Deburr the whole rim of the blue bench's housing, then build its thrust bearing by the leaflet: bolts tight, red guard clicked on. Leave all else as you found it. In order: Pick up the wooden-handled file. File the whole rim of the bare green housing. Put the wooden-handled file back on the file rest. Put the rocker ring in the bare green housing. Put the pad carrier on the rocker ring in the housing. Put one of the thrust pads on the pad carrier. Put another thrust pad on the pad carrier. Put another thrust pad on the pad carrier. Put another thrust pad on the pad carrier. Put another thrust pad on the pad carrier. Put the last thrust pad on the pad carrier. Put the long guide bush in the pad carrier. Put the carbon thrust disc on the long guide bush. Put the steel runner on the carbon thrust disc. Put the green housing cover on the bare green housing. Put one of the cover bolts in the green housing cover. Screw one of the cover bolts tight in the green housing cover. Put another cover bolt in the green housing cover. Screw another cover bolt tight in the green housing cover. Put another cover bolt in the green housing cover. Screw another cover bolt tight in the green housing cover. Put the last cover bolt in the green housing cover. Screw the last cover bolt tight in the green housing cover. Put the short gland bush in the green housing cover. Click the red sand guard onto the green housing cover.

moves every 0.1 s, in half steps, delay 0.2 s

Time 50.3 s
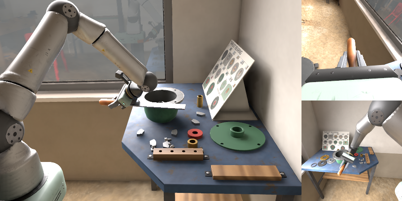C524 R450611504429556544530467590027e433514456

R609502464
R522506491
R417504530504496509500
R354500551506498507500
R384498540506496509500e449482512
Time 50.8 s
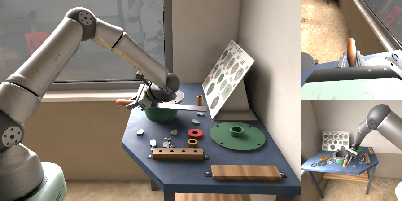C524 R468609497429553545530464589027e441517454

R472500511505494513500
R579502477508494515500
R640504457510492516500
R609506464
R523506494e538540505
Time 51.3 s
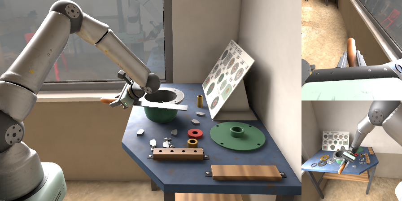C524 R462608500428551547530461587027e444518454

R418498534505498511500e465494517
R357490555504500509500
R390492540505496511500
R476498510505494513500
R583504478506496517500
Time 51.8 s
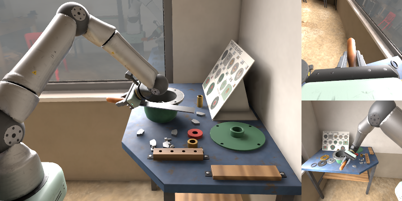C524 R451607504427548549532460586027e436513454

R648508457509496519500e620584494
R615510465509496519500
R525506494
R425490540505498513500
R370478566503504512500
